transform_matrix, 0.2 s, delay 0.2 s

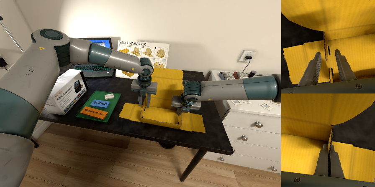R 644 -110 18, 39 1 -92, 2 -100 0, 2. L 635 101 49, 9 0 -100, -1 -100 0, 36. Base. Head 12 40. Camera 134 17 559, 75 16 -64, 21 -98 0
right matrix: 0.920 0.016 0.391 0.644 0.015 -1.000 0.006 -0.110 0.392 0.000 -0.920 0.018; gripper: 0.002
left matrix: 0.995 -0.013 0.094 0.635 -0.013 -1.000 0.001 0.101 0.094 -0.002 -0.996 0.049; gripper: 0.036
base: 0.000 0.000 0.000
head: 0.210 0.697

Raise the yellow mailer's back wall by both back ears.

right matrix: 0.929 0.028 0.370 0.644 0.025 -1.000 0.013 -0.107 0.370 -0.003 -0.929 -0.002; gripper: 0.000
left matrix: 0.995 -0.013 0.094 0.637 -0.013 -1.000 0.000 0.101 0.094 -0.002 -0.996 0.044
head: 0.208 0.697
